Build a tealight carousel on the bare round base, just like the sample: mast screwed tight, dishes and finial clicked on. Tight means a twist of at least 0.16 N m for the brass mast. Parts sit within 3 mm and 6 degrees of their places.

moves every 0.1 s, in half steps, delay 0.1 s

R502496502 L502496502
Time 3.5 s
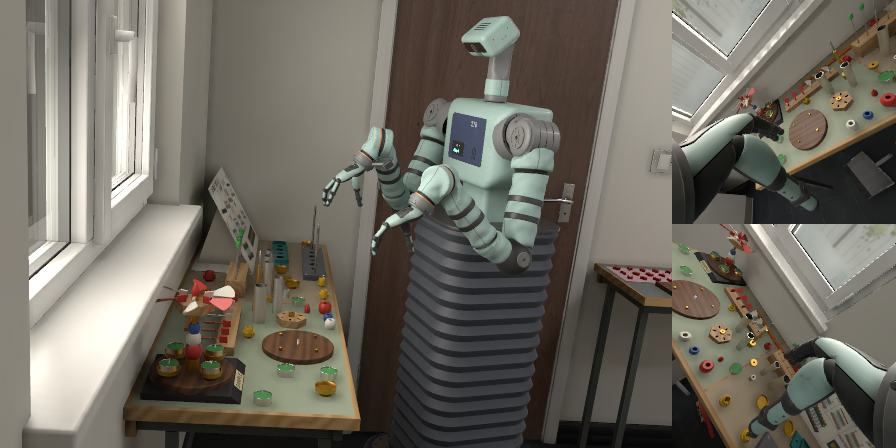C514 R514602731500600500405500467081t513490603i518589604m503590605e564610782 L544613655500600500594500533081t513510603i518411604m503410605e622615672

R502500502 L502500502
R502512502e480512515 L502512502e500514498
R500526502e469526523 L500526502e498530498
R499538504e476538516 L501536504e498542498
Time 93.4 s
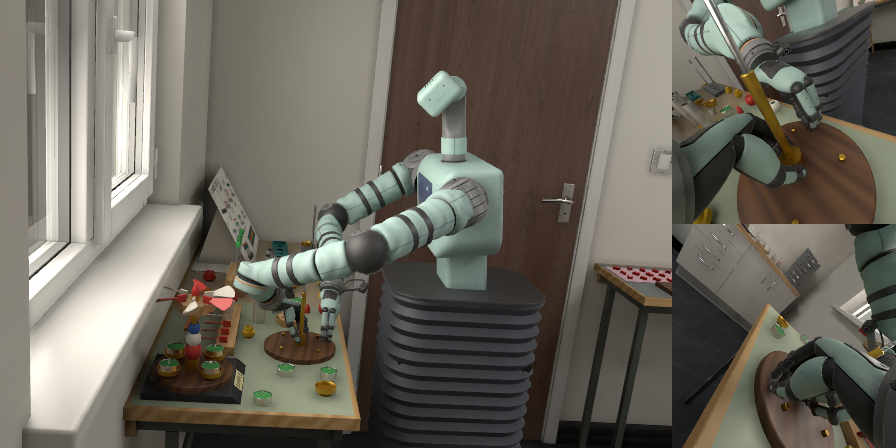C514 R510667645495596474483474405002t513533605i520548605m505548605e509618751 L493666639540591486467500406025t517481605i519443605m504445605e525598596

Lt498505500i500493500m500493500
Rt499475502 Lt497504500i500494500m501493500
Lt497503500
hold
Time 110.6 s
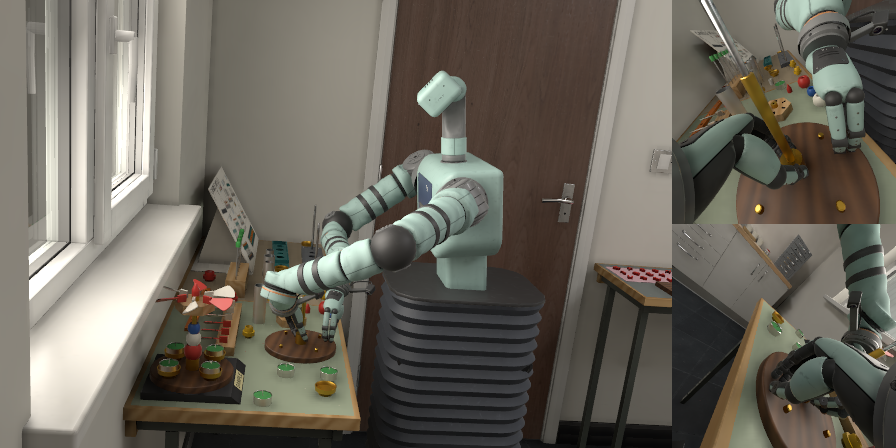C514 R511667645493596474473473407002t514533604i520548605m505548605e512624751 L493666642541591512528500404020t519482605i520450605m505450604e536593584

L499496504500556500500t492475491
L501496504500558500500
L502496502498558498500t494475492
L498496502498556498500
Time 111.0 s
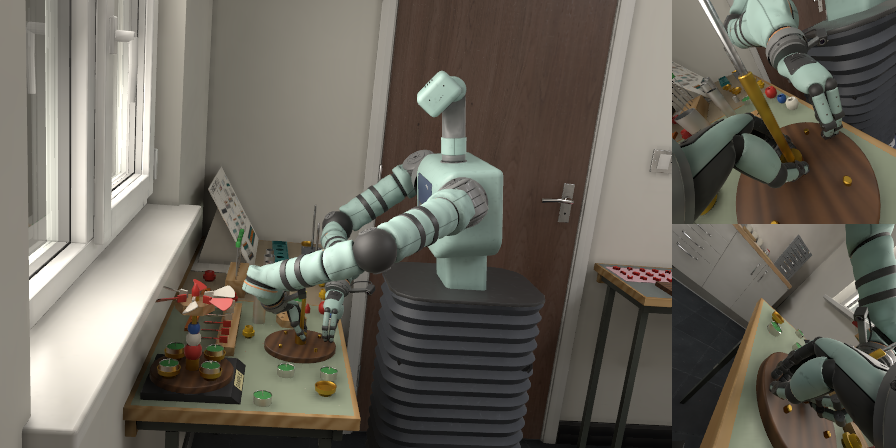C514 R511667645493596474473473407002t513533604i520548605m505548605e512624751 L493666642541591495486501401017t521479604i520450605m504450604e528596592

L499496504498556500500
L499496504498558500500
L498496502498558500500
Rt500473503 L499494504498556500500t490481493m500512495
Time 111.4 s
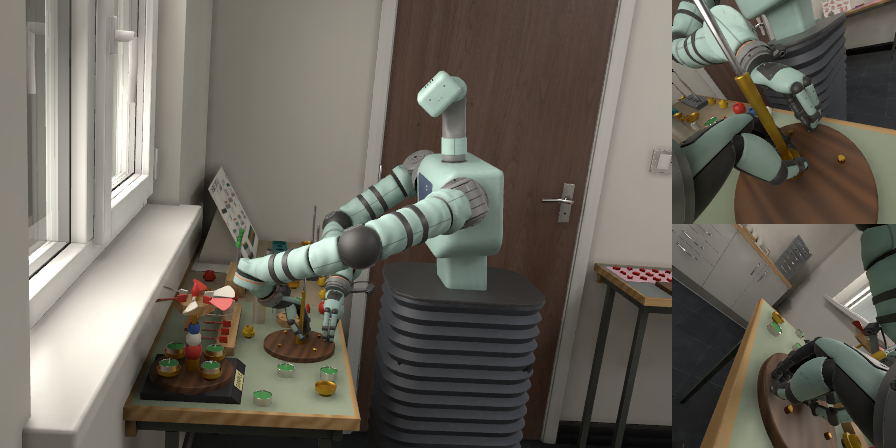C514 R511667645493596474473473407002t512533604i520548605m505548605e512624751 L494666642536591478447501415014t524476604i520451605m504449604e520597601

L499494504498550500500
Rt501473503 L499494504498538500500
Rt502473503 L499494504498524500500
L497496505498512500500t493482493i498509496m500512495
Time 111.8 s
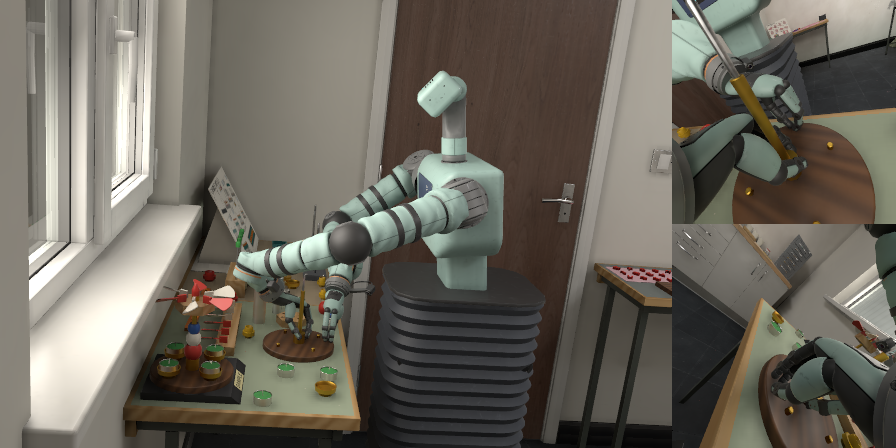C514 R511667645493596474473473407002t511533604i520548605m505548605e512624751 L494666642526591467420501440011t523474603i520453605m505449605e516597608

Rt503473503 L496496503
Rt504474503
Rt505474503
Lt496485494m499514493
Rt506475503
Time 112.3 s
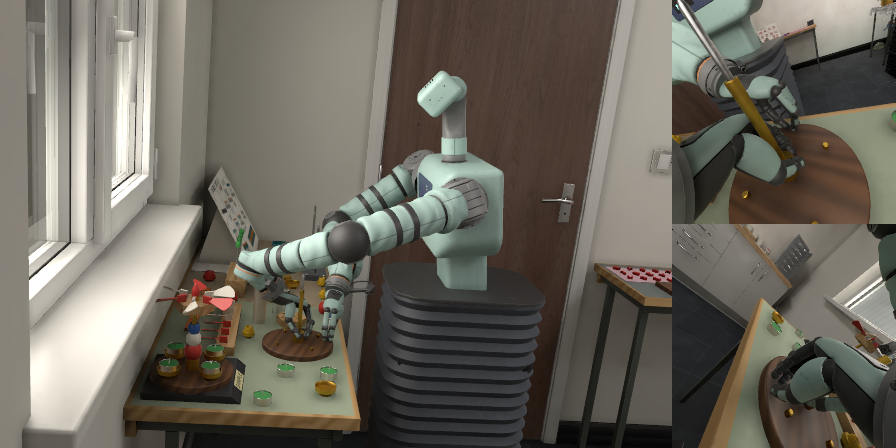C514 R511667645493596474473473407003t510532604i520548605m505548605e512624751 L494666642524591466417501444008t521472602i519455604m505448605e516597609

Rt507475502 L500498502500500500500t496482493i498509497m499517492
hold
Rt508476503
hold
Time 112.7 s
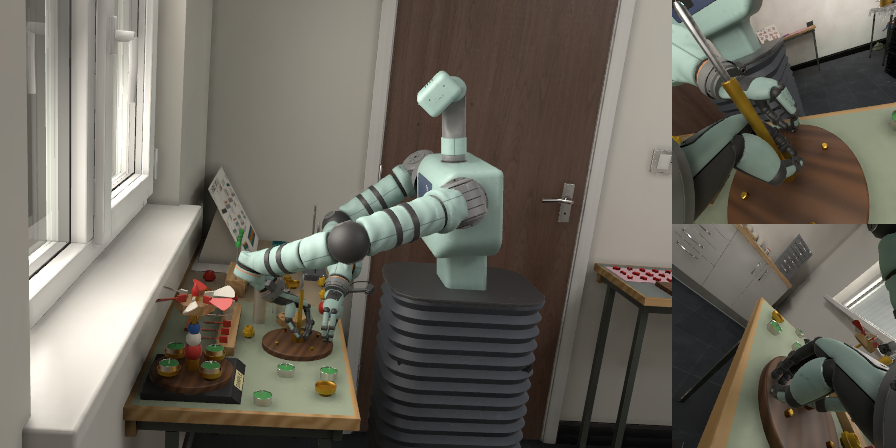C514 R511667645493596474473473407004t511531603i520548605m505548605e512624751 L494666642524591466417502444007t520471602i519457603m504448605e516597608

Rt508477504 Lt499489497i499504499m500511496
Rt509477504 L496496503t500498500i500501500m500502500
L497496505496498503500t500501500i500499500m500499500
Rt510478503 Lt500501499i500499499m500499499
Lt499502499i500499499m500499499
Li500498499m500499499
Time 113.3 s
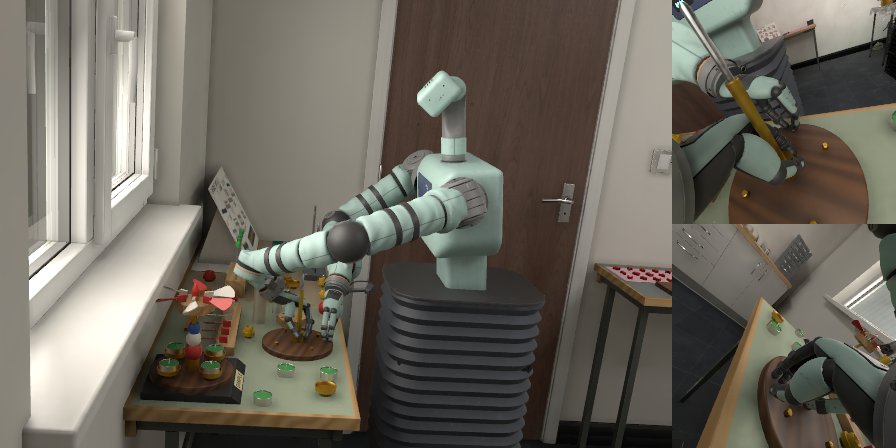C514 R510667645493596474473473407004t511531604i520548605m505548605e512624751 L494666642524591465417500444011t521473603i519455605m504445606e515597609

Rt510479503 L500496502500500500500t497509501i501488500m500494499
Lt494514502i500481501m501490500
Rt510480503 Lt494512502i500480500m502491500
Lt495505501i500491501m501496500
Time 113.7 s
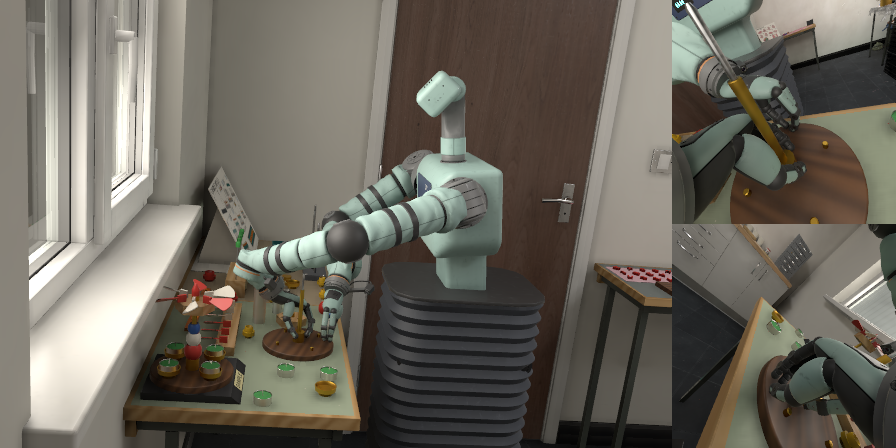C514 R510667646493596475473474407004t513531603i520548605m505548605e512624751 L493666642524591465417500444027t518481603i520444604m504439605e515597609

Rt509481503 Li500499500m501500500
hold
Li500502500
Rt508482504 Lt500499500
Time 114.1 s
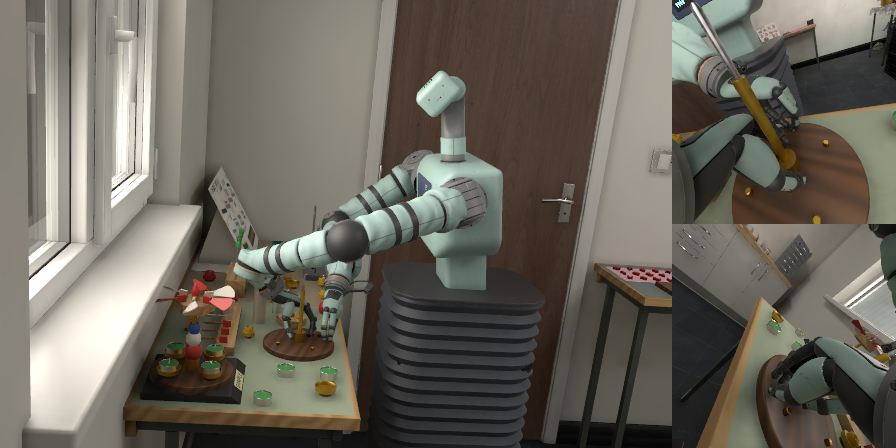C514 R510667646493596475473474407004t514531603i520548605m505548605e512624751 L493666642524591465417500444039t513486604i520435605m505435605e515597609

hold
Rt507483503
Rt506483503
hold
Rt505483503 L500498500500494500500
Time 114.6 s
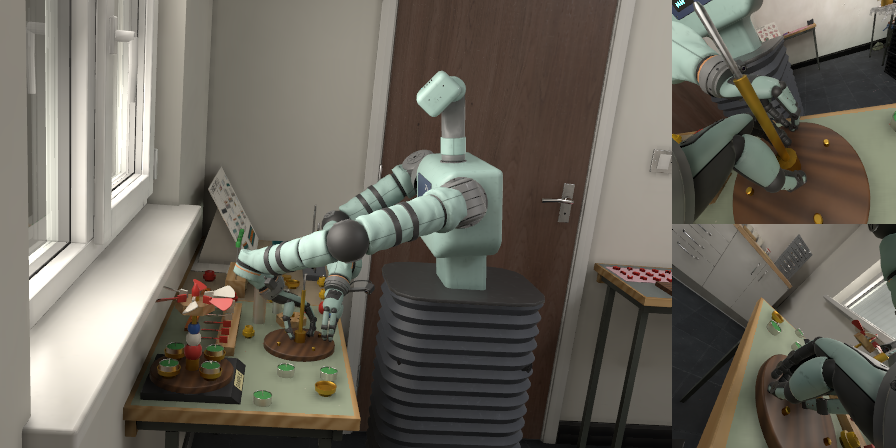C514 R511667646493596474473474407004t514531604i520548605m505548605e512624751 L493666642524591465417500444037t513486604i520436605m506435605e515597609

L498498500500484500500
Rt504483502 L496498501500470500500
Rt503483502 L492498501500454500500
L490498502500444502500
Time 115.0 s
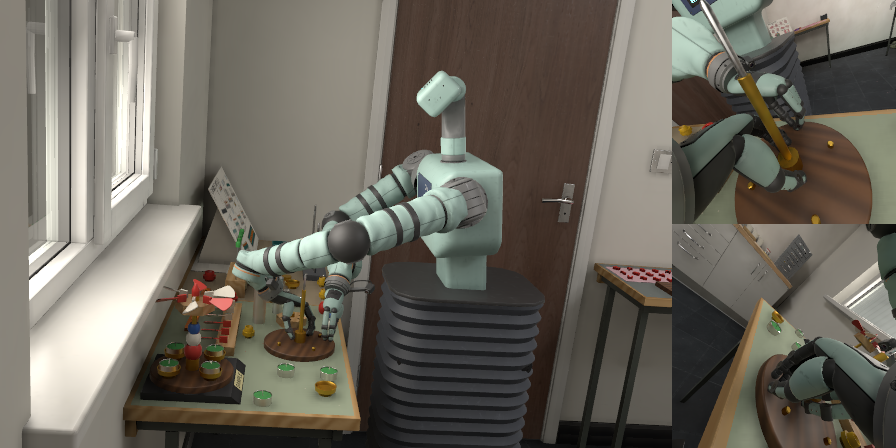C514 R511667646493596474473474407003t515532605i520548605m505548605e512624751 L493666643528590468425500434037t513485604i520436605m506435605e516597607

Rt502484503 L492498501498440502500
L494498501500438500500
Rt501484503 L495498497500438500500
L497498494500440502500
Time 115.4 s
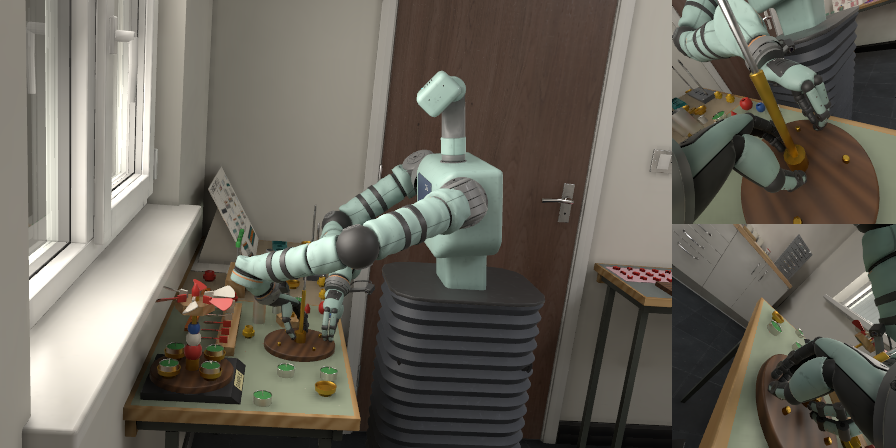C514 R511667646493596474473474407003t514532604i520548605m505548605e512624751 L491666644539590483462499408037t513485604i520436605m506435605e521598600

Rt501484503 L499498496502442502500
L501498496502448500500e536490462
Rt500484503 L501498496500462500500
L500498498500476502500
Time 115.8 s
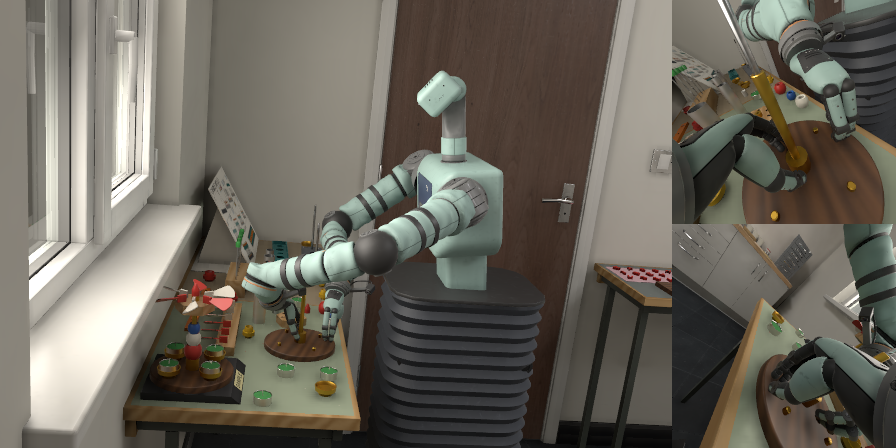C514 R511667646493596474473474407003t514532604i520548605m505548605e512624751 L491666644542591501505499400037t513485604i520436605m506435605e530596590

hold
Rt500484503 L500498500502498500500
hold
R500518500t499484503
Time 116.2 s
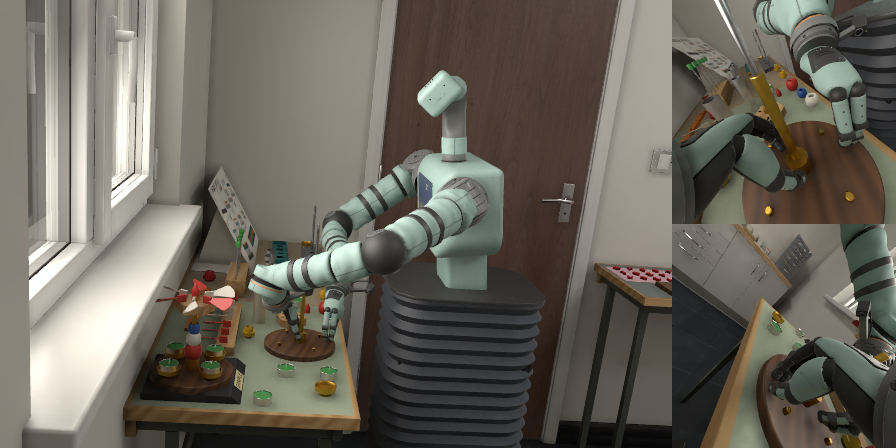C514 R511667646493596474473474407003t514532604i520548605m505548605e512624751 L491665644541591506516499401037t513485604i520436605m506435605e532596588

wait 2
Rt499484503 L502500500
hold
Rt498484503 L500500498
hold
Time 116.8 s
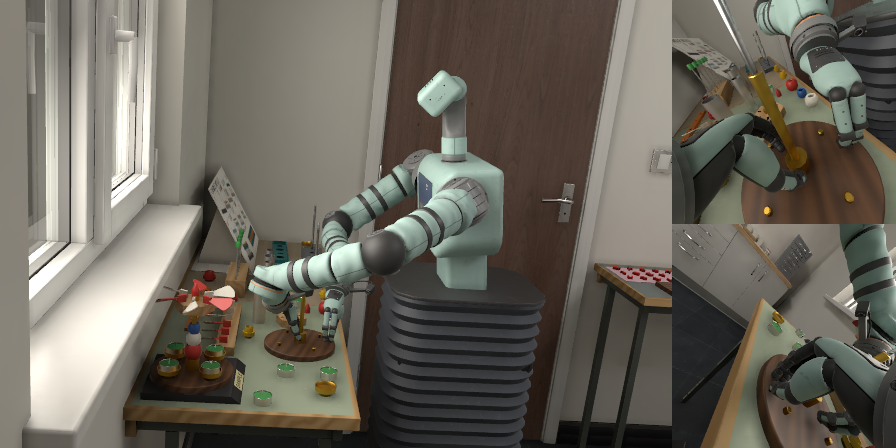C514 R511667645493596474473474407003t514532604i520548605m505548605e512624751 L491666644541591506516499401037t513485604i520436605m506435605e532596588

hold
L506500497500490500500
Rt498484503 L512500496500482500500t500498500i500502500m500503500
L509498494502482500500t500495500i500504500m500505500
